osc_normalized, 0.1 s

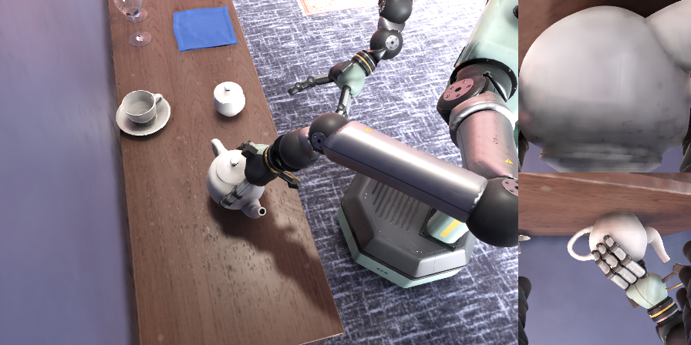R 391 327 926, 37 82 -43, -92 40 -2, 126, tips 0 -75 145, 23 73 147, 0 73 146, -23 73 146. L 461 564 883, 57 9 -82, -16 99 0, 126, tips 0 73 146, 23 -74 146, 0 -74 146, -23 -67 147. Camera 177 951 1697, 26 -44 -86, -86 -51 1

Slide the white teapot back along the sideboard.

[0.000, 0.000, 0.000, 0.000, 0.000, 0.000, -1.00, 0.000, 0.000, 0.000, 0.000, 0.000, 0.000, 0.000, 0.000, 0.000, 0.000, 0.000, 0.000, -0.015, 0.087, 0.000, 0.004, -0.001, -0.020, -0.81, 0.000, 0.000, 0.000, 0.000, 0.000, 0.000, 0.000, 0.000, 0.000, 0.000, 0.000, 0.000]
